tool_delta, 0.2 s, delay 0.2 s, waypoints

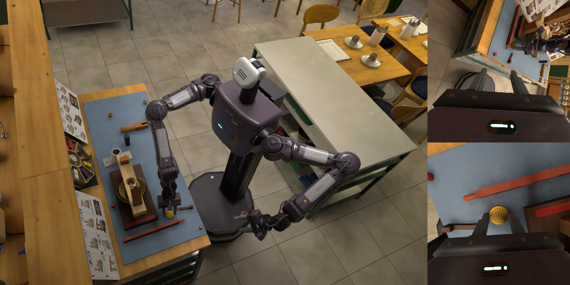R -33 1460 645, 6 97 -25, -97 0 -24, 43. L 287 1280 531, -69 69 19, -48 -64 60, 52. Base. Camera 1490, 11 79 61, 99 -13 0

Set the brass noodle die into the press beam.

R512505442500499499490 L500500500500500501500 B500499500
